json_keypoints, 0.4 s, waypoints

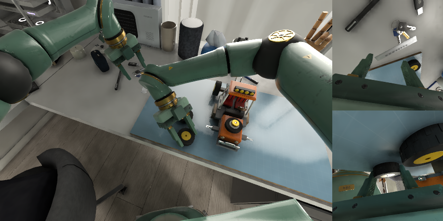R 386 -108 26, -64 -38 -67, 52 -86 0, 53. L 673 35 77, -5 -29 -96, 50 -83 23, 68. Base. Head -9 56. Camera 212 -12 458, 55 -9 -83, -16 -99 0
{"right": {"points": [462.2, -62.0, 105.6, 366.9, -77.0, 25.6, 404.3, -139.2, 25.6]}, "left": {"points": [678.3, 69.2, 192.1, 695.2, -2.2, 87.4, 650.7, 71.3, 67.3]}, "base": [0.0, 0.0, 0.000], "head": [-0.163, 0.977]}

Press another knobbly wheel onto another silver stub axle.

{"right": {"points": [462.4, -62.3, 174.3, 368.8, -79.6, 94.0, 403.2, -136.8, 94.0]}, "left": {"points": [684.3, 45.0, 198.5, 716.2, -13.2, 89.2, 718.3, 74.4, 78.8]}, "base": [0.0, 0.0, 0.001]}
